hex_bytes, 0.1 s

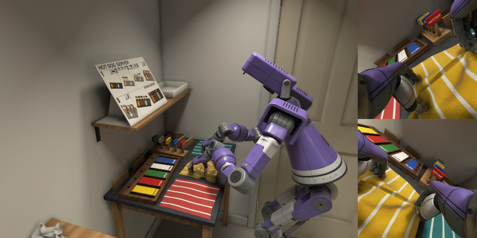R 174 746 1330, 0 100 1, -94 0 33, 0, tips 18 48 120, 18 62 125, 4 56 126, -12 53 122. L 105 778 1182, 0 100 0, 94 0 -33, 59, tips 15 -9 124, 21 -83 125, 4 -84 125, -13 -84 122. Base. Camera 792, -1 34 94, 100 2 0

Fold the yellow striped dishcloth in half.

800800800800800800FFF8008008008008008008008008008008008008008008008008008009748008008008008008008008027F4800800800800800800
